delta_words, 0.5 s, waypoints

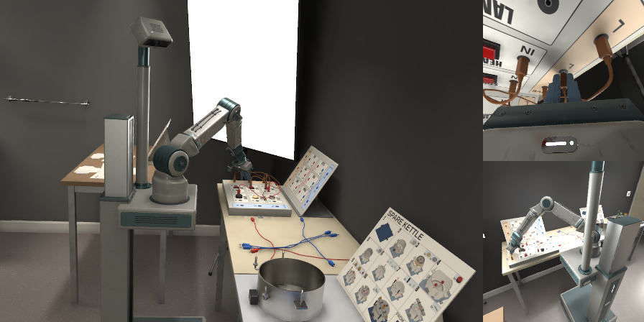R 81 615 2194, 39 83 40, -71 -2 71, 11. Base. Camera 683, 2 23 97, 100 -7 0

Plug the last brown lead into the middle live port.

R right 1 down 24 cw 1 close 11 B500500500
